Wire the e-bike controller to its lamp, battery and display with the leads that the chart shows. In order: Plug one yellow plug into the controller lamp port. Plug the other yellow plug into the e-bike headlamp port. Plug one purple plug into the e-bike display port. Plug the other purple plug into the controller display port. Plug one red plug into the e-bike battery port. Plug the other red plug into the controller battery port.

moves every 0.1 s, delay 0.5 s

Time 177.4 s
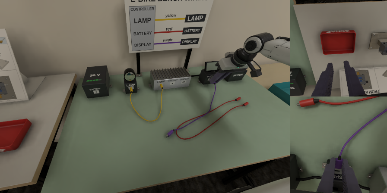C544 R594604387493592539402500482016e622540288 L379552292489591540404500472026e367528202 E484544

R497501513
R497501512
R498501511
hold
hold
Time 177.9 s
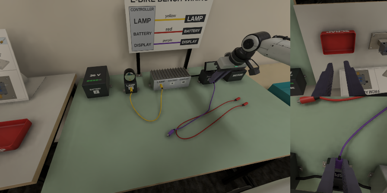C544 R594604388493592538402500482016e620540291 L379552292489591541404500472026e367528203 E484544

R499501505
R500501499
R500501498
hold
hold
R499501500499499500513
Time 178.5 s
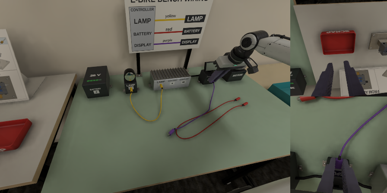C544 R594604389493593537402500482016e619540292 L379552292489591541404500472026e367528203 E484544

R499501501
hold
hold
hold
hold
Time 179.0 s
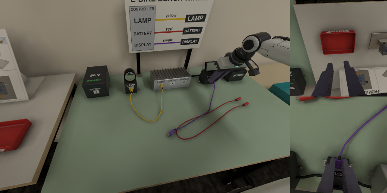C544 R594604389493591540402500482016e621540290 L379552292489591540404500472026e367528202 E484544

R500499500
hold
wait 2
R500493497
R500484492
R496471483
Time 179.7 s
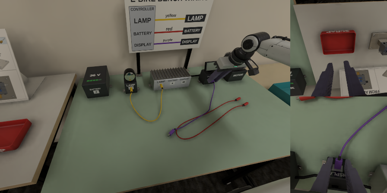C544 R594604389493592539402500482029e620540290 L379552292489591540404500472026e367528202 E484544

R490462474500499501490
R481462467499492502500
R472468462498484504500
R467478463497477505500
R466486465496471506500
R465491466494469507500
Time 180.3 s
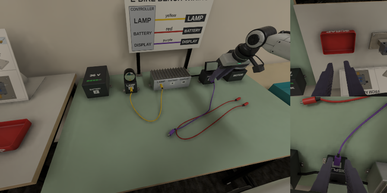C544 R592594383492592539402500481029e624538285 L379552292489591540404500472026e367528202 E484544

R465495466493469507500
R464498466493468506500e495497508 Le500501500
R465501466493468505500e493496511
R465502466493469504500
R466504466492469503500
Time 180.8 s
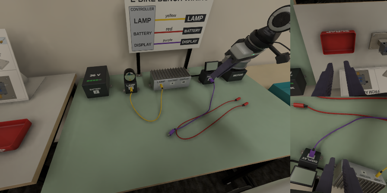C544 R578581366474592531413493451019e628536279 L379552292489591540404500472026e367528202 E484544

R468506467492469503500
R469508468492470502500
R469510469492470500500
R470511470493469499500
R471513471493469499500e468503529
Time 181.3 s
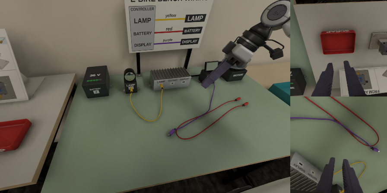C544 R557581345456590494462476411019e623536287 L379552292488591540404500472026e367528202 E484544

R473515472493470498500e464503529
R473519474494475498500e465506524
R474522477496481498500
R482520484498489499500
R490517491499496500500
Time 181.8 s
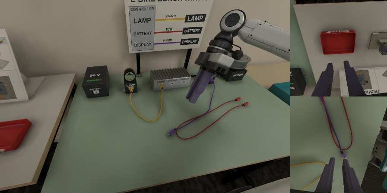C544 R540586328470586458518462409019e608538302 L379552292488591540404500472026e367528202 E484544

R496509497
R499503500
hold
hold
R499507500501494500500
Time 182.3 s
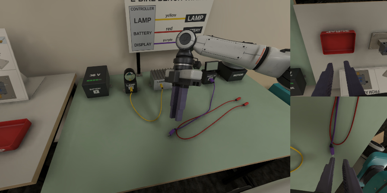C544 R528595316491582444547454425019e595541310 L379552292489591540404500472026e367528202 E484544

R498515500501488499500
R497518500501487499500
R497518500502488500500
R499517499501492500500
R500514500
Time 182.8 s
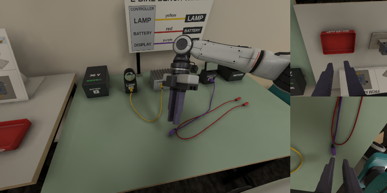C544 R527598316491582443549454426019e594542311 L379552292489591540404500472026e367528202 E484544

R501510500
R501506499
R502503498
R503502496
R504502495
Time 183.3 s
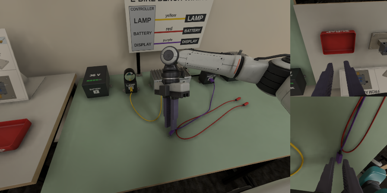C544 R526607315504583444562454436019e587546314 L379552292488591540404500472026e367528202 E484544

R504503496e506496498
R502503498e503497499
R500502500502500501500
R500502500506500506500
R500502500511500511500
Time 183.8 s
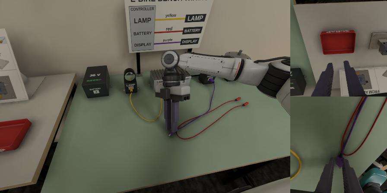C544 R527609314504583444562454436019e589547313 L379552292489591540404500472026e367528202 E484544

R501501499513500513500
R501500499513500513500
R501501500512500512500
R501501500510500511500
R500501499508500509500
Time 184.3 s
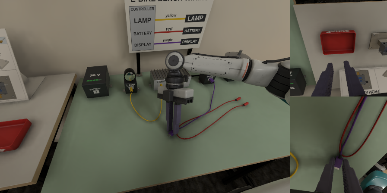C544 R528611313499586449565462434019e592546311 L379552292489591540404500472026e367528202 E484544

R500500499507500507500
hold
R500500500501500501500
hold
R500500500500500500497
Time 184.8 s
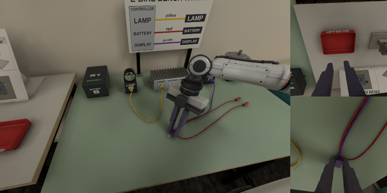C544 R528611313477593472570495429019e611545299 L379552292489591540404500472026e367528202 E484544

hold
hold
hold
R500500500500500500497
hold
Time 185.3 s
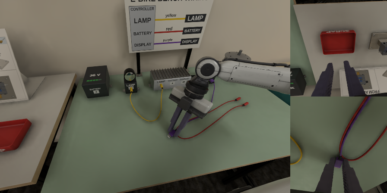C544 R528611313474593475570500428019e614545297 L379552292489591540404500472026e367528202 E484544

R500502500
R500506500
R500507500
R500506500
hold
hold
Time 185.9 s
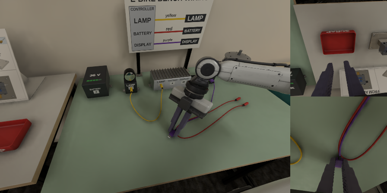C544 R528611313474593475570500428017e614545297 L379552292489591540404500472026e367528202 E484544

R500497500500500500492
R501487502500501500492
R504472507500507500492
R508461512500514500500
R510464518500523500500e514485487
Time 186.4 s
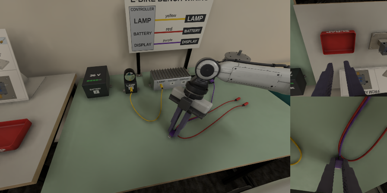C544 R528612313474593475570500429017e614546297 L379552292489591540404500472026e367528202 E484544

R511473522499531501500
R513480526500535501500
R516484528500535501500
R517488531500534501500
R517491532500535501500
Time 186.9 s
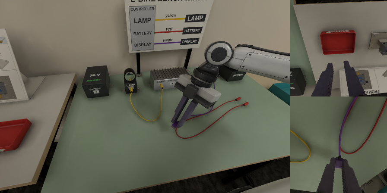C544 R531597318469593481553501415016e617541293 L379552292489591540404500472026e367528202 E484544

R517495533501535501500
R518498534501535500500
R518501534501535500500
R518504534501535501500
R517506533501535501500
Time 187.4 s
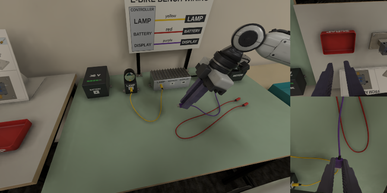C544 R539589332462592502495501400016e623539286 L379552292489591540404500472026e367528202 E484544

R515508533501535500500e494498509 Le500501500
R514511533501535500500
R513513533501534501500
R511519534501528501500
R508522535501521500500
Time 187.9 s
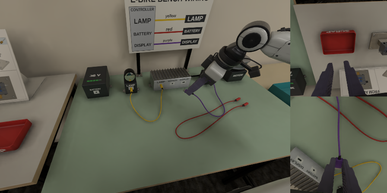C544 R550590353472592529429501430016e624539284 L379552292489591540404500472026e367528202 E484544

R503520527501511500500
R500514517
R500507508500500500500
R499502502500500500500
hold
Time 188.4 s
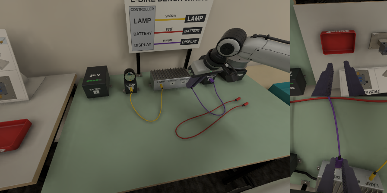C544 R556599372492591540402501479016e617540294 L379552292488591540404500472026e367528202 E484544

hold
R499501503499500500500
R497503506498500500500
R496502506
R497500506
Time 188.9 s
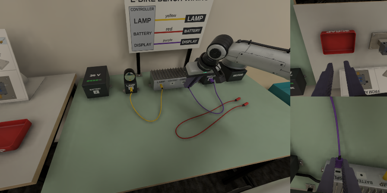C544 R556603376493591541402501482016e615542296 L379552292489591540404500472026e367528202 E484544

R499500506
R499500505
R499500506
R499500508
R498501509
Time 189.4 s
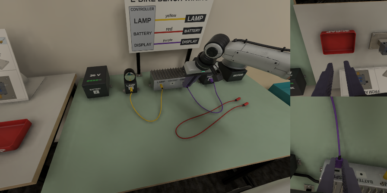C544 R555603378493592539402500482016e613542298 L379552292489591540404500472026e367528202 E484544

R498501510
R498501512e496496504
R498501512e496498503
R498500510e497502502
Re499499501
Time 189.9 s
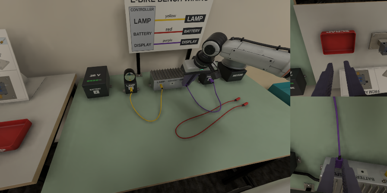C544 R554603381494592538402501482016e610542301 L379552292488591540404500472026e367528202 E484544

hold
hold
R500500504
R500500499
R500500498
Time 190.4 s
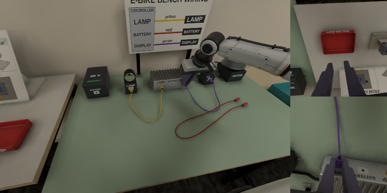C544 R554604383494593537402501482016e608542302 L379552292488591541404500472026e367528203 E484544

R500500498
hold
hold
R500500499499500500513
R500500500
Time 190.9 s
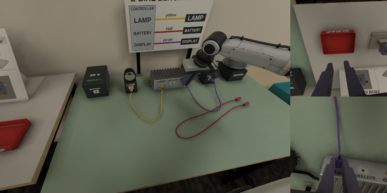C544 R554603382493592539402501482016e610541300 L379552292489591540404500472026e367528202 E484544

hold
R500500500
hold
hold
hold
hold
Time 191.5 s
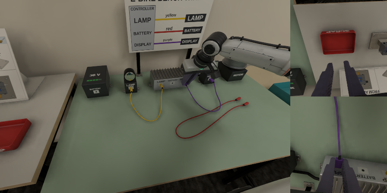C544 R554603382493592539402500482028e610541300 L379552292489591540404500472026e367528202 E484544

R501493498
R503484495
R512473490500503500500
R523467486500506500497
R533470484500515500500
R539478485499523500500
R543487486499527500500
R545493487499529500500
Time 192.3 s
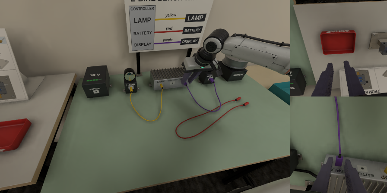C544 R555599381493592539402500482029e611540300 L379552292489591540404500472026e367528202 E484544

R546498487499529500500
R546501487499528499500
R545505487498528499500
R545508488499528500500e506498490
R544511489499528500500
